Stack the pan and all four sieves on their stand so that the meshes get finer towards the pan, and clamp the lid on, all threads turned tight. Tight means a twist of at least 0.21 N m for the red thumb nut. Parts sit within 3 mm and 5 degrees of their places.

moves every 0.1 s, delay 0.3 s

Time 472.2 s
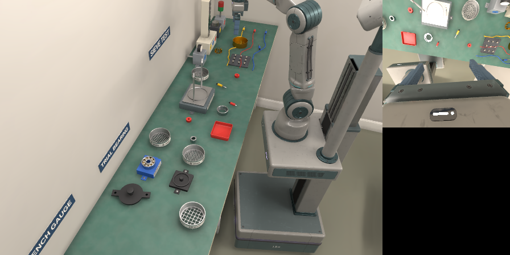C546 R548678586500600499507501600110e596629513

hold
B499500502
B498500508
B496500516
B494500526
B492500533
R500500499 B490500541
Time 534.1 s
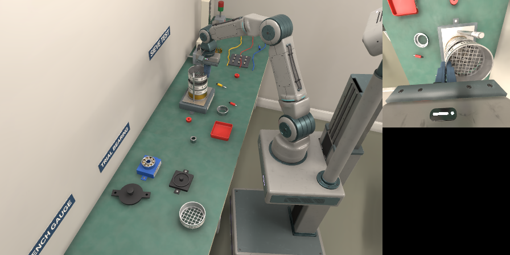C546 R516737572500600500406500533002e574643516

R500501500
R500503500
R500505500
R500505500
R500505500
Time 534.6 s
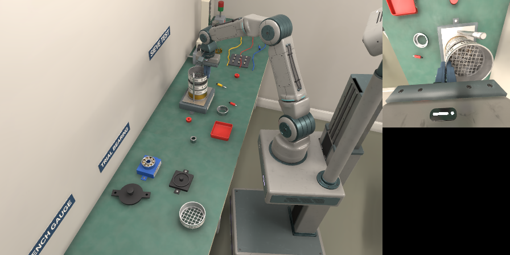C546 R516738572500600500406500533002e574643517

R500505500
R500505500
R500505500
R500504500
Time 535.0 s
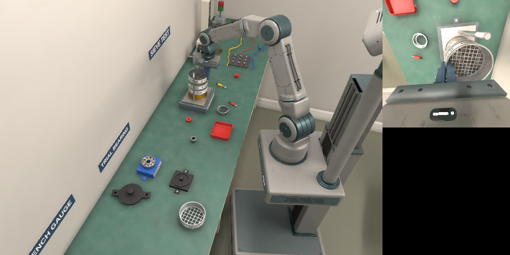C546 R516740572500600500406500533002e573644517

R500499500
hold
hold
hold
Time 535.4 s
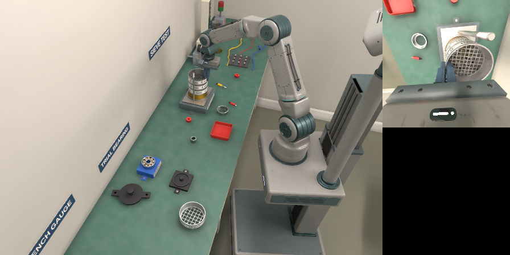C546 R516742572499600500405499533002e573644518

hold
hold
R500500500500500500524
hold
hold
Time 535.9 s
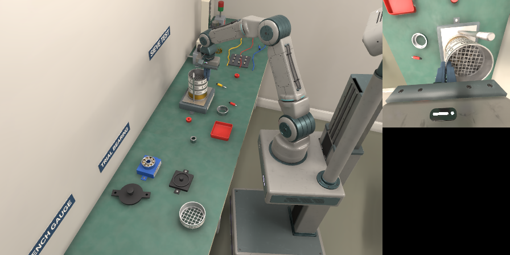C546 R516742572500600500406500533002e573644518

hold
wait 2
R500490500
R500480498500500500504
R500471492
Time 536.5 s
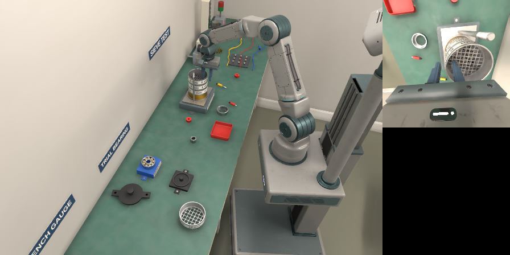C546 R516742572500600500406500533026e573644518

R499469482500499500500
R498476463500497500500
R497487444500496500500
R497496434500496500500
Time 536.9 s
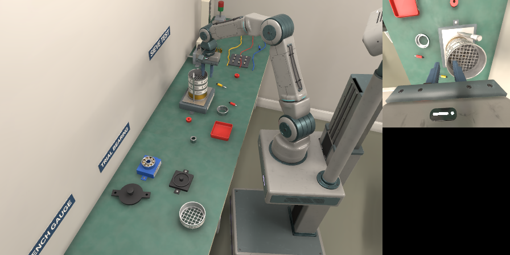C546 R516733570500600500405500533030e575642515

R497501433500495500500
R497505434500494500500
R497507434499494500500
R497508434499495500500
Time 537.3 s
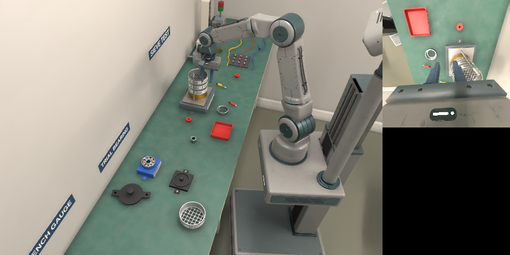C546 R515728547499600500404499527030e579635501

R497509435500495499500
R497509434500494499500
R497510434499494500500
R497511435499495500500
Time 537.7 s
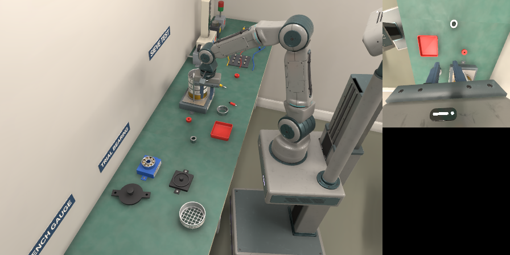C546 R514731520499600500402499520030e584631488

R497512435499495500500
R497512434499495500500
R497512434500494500500
R497512435500494500500
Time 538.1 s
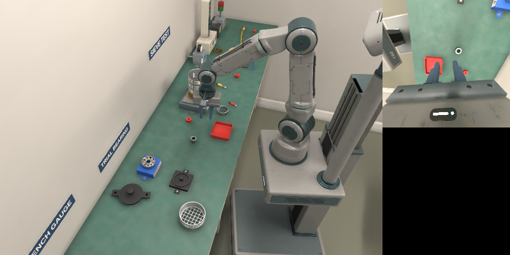C546 R512736492500600500401500512030e585630481

R497513435499495500500
R497514435499495500500
R497515435499494500500e470508498
R497516435499494500500e466511495
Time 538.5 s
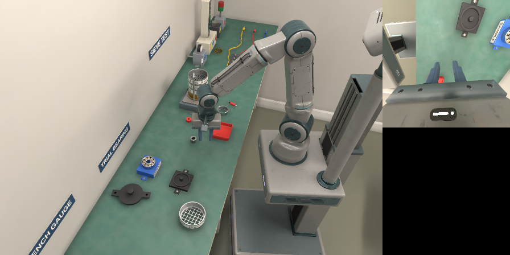C546 R511741465500600501400500504030e581630477

R498516436499495500500e464513489
R497518436500495500500e462516482
R497520438500495501500e462518478
R498521444499494500500e466519476
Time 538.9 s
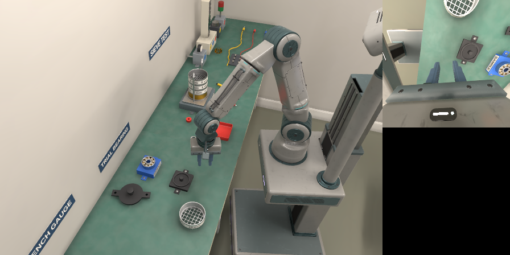C546 R510747438500600500400500495030e569634476

R499520452499494500500e471519476
R498520463499495500500
R498520473499496501500
R499517484
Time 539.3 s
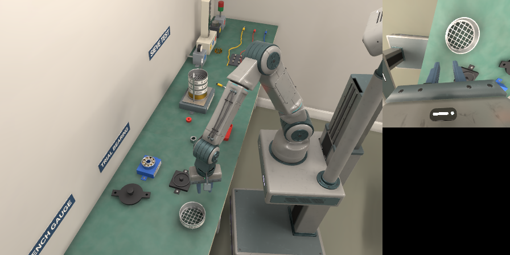C546 R508756413500600500401500487030e554641467

R500513492500498500500
R500507497
hold
hold
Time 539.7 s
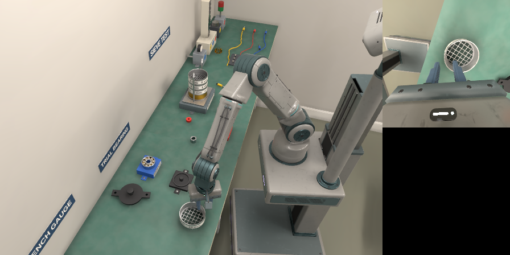C546 R508763403500600500402500483030e545647459

hold
R501504502
R503510504
R503518504
R502523503
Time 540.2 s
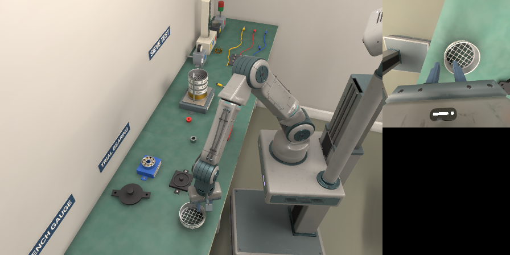C546 R508765403500600500402500482030e544649458

R501522502
R501517500
R500511500
R500506500
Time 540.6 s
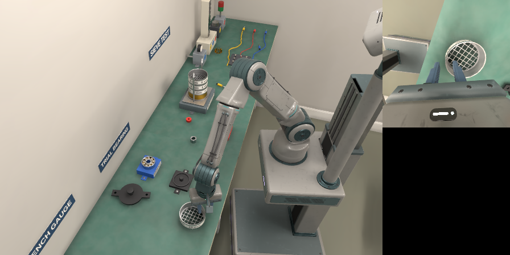C546 R509771404500600500402500482030e542651457

hold
hold
R500500500500500500470
hold
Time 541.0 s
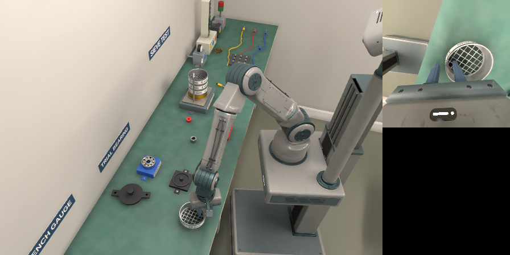C546 R509777404500600500402500482030e539653455

hold
hold
hold
hold
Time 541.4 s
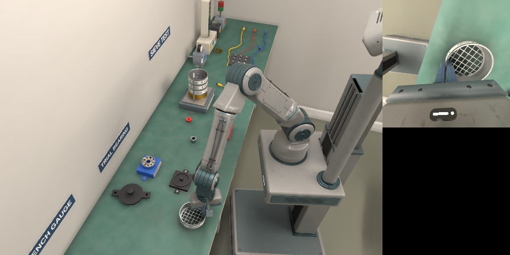C546 R509777404500600500402500482003e539653455

R500490501
R500479502
R500468509500501501500
R500463520500502501500
R501460536500503500500
R502461551500504500500
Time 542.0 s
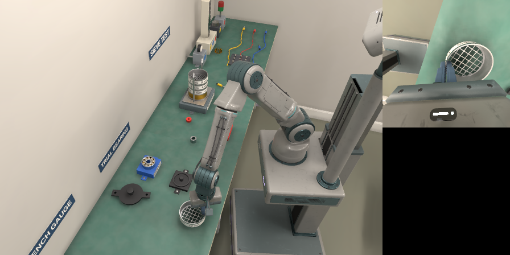C546 R509773404500600500402500482003e541651457

R502464559500505500500
R502467561500506500500
R502469562500506500500
R502471564501507500500
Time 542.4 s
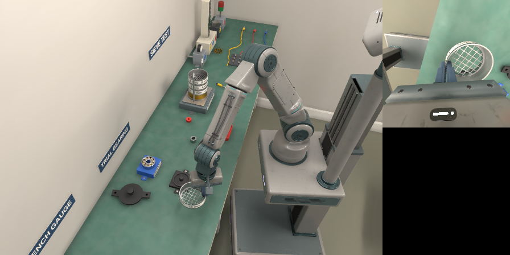C546 R509757418500600500401500486003e554641468

R502472564501507500500
R502473563501506500500
R502473564500506500500
R502474565500507500500
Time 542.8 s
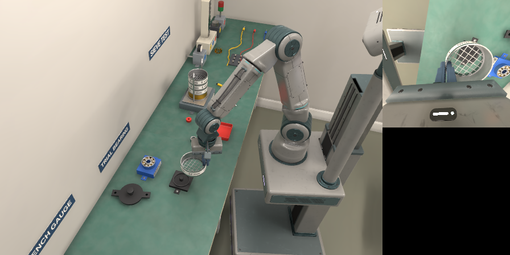C546 R511744444500600500400500495003e573632476

R502475565501507500500
R502475565501506500500
R502475565501506500500
R502476565501507500500
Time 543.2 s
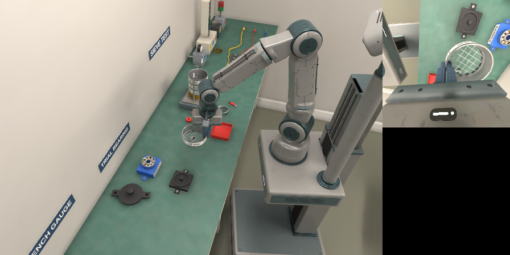C546 R512733470500600499400500505003e587629476

R502477565501507500500
R502477565500507500500
R502478566500506501500
R502480566501506501500
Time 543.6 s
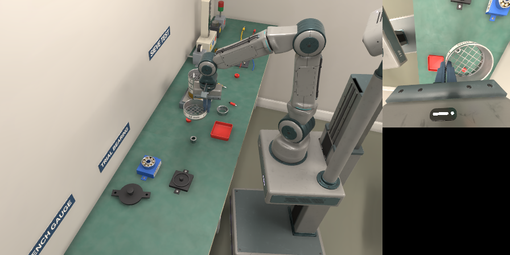C546 R513723497500600500401500514003e590629477

R503481566501507500500
R503483567501507500500
R502486568500506500500e487509535
R503490568500505500500e487512538
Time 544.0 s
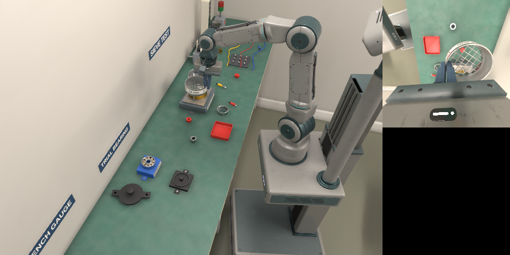C546 R514714524500600500403500523003e587630484

R503498567e486515540
R502509562501502501500
R501526543
R500540522
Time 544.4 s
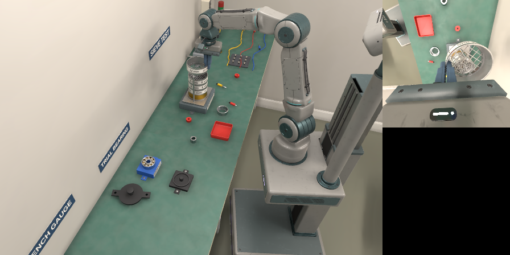C546 R515708553500600499405501531003e582634498

R500541506501500500500
R500535501
R500526499
R500517499
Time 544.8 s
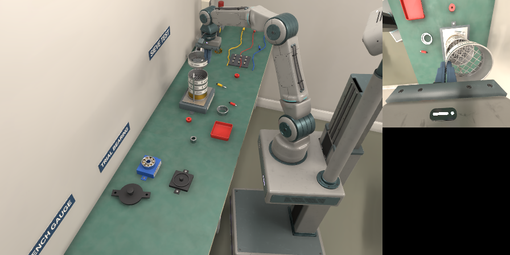C546 R516717572500600500406500533003e577640511

R500507499
R500502499
hold
hold
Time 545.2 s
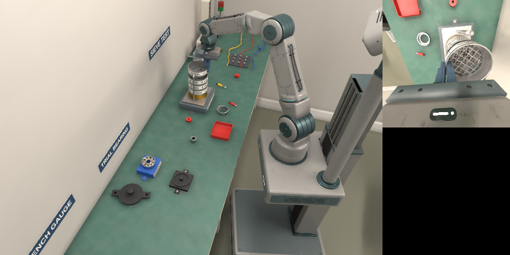C546 R516730572500600500406500533003e575642514

R500500499
R500502499
R500504500
R499505500
R500506500
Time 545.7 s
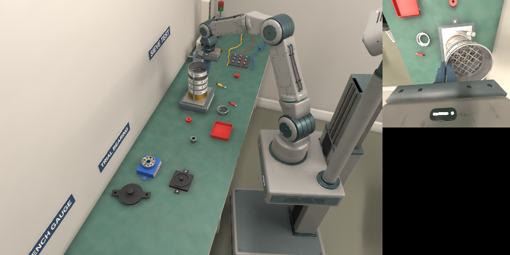C546 R516730572500600500406500533003e575642514

R500505500
R500505500
R500505500
R500504499
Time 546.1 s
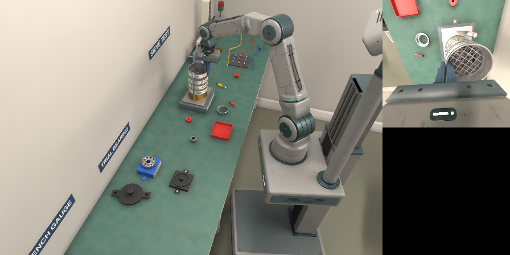C546 R516733572500600500406500533003e574642514

R500499500
hold
R500499500
hold
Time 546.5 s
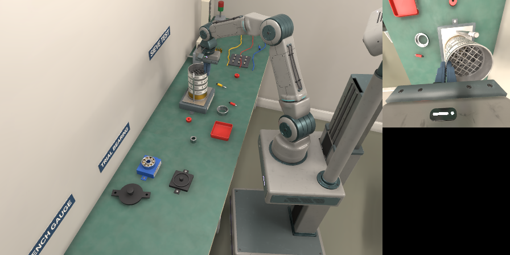C546 R516734572500600500406500533003e574642515

hold
hold
R500500500500500500523
hold
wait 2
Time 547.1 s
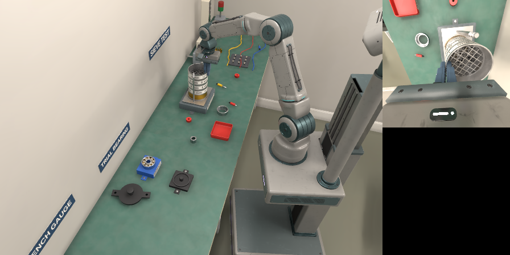C546 R516734572500600500406500533003e574642515

hold
hold
R500490500
R500479499500500500524
R498467495
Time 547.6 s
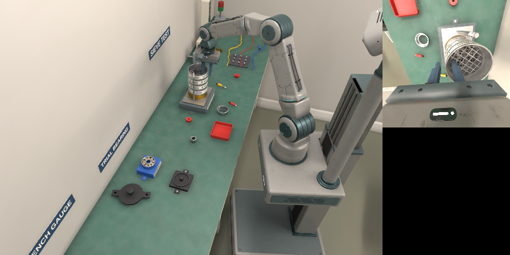C546 R516734572500600500406500533026e574642515

R494462488
R483466470500499500500
R473476453500498500500
R467489443500497500500
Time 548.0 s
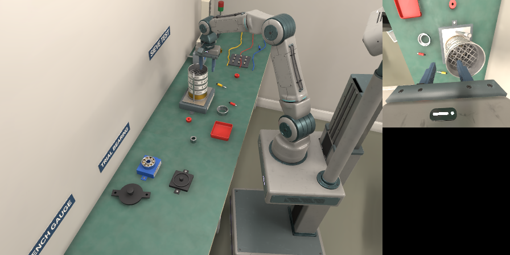C546 R515724571500600500406500533050e575641513

R467497441500497500500
R467503440500497500500
R466506440499497500500
R466509440499497500500
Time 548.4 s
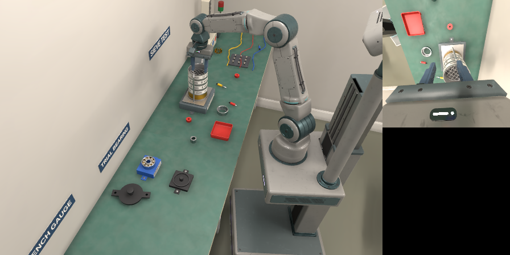C546 R504716551500600500405500530050e575637504

R467512441
R467512441500498501500
R467513441500497501500
R467514442500497500500
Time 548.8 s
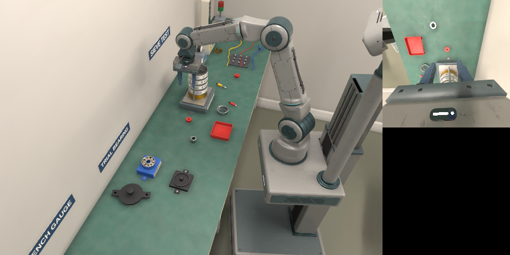C546 R490718526500600500404500527050e570637497

R467515442499497500500
R467516442499497500500
R468516442500497500500
R467517442500497501500
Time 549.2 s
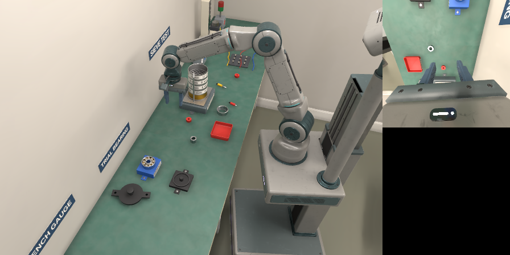C546 R476724502500600501403500523050e561639493

R467518442500497501500
R468519443
R468521443499498500500
R469523444499497500500
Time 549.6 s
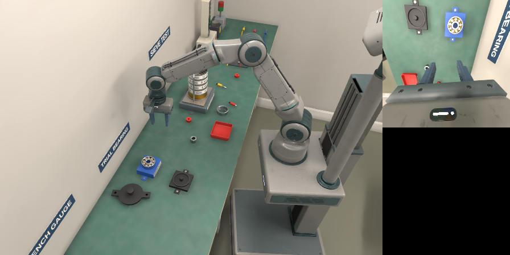C546 R462731478500600500402500519050e548646487

R469524445500497501500
R470527445500497501500
R471529447500497501500
R474532455500497500500
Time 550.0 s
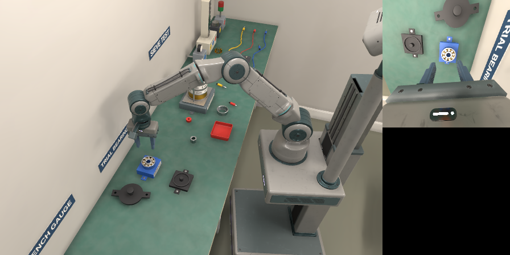C546 R449740454500600500401500515050e533658478

R478532463500498500500
R485530473500498501500
R490527482499498501500
R494521491
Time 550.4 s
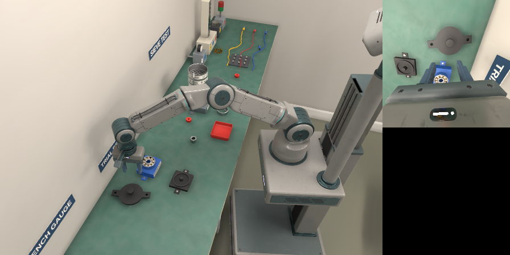C546 R437752434500600501401500511050e519675464

R497516496500499500500
R499508499
hold
hold
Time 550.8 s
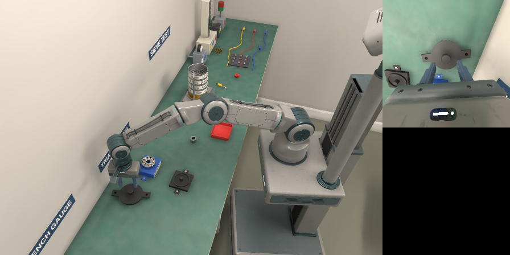C546 R433763427500600500400500509050e514688458

hold
R501505501
R501511502
R501519502
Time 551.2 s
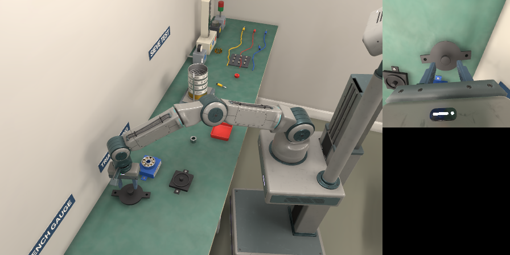C546 R433764427500600500400500508050e514689457

R501523501
R501522501
R500517501
R500511501
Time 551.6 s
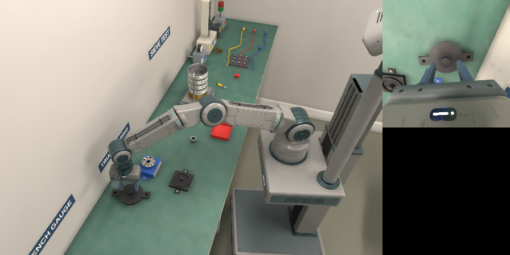C546 R434771427500600500400500508050e513691458

R500506500
R500502500
hold
R500500500500500500460
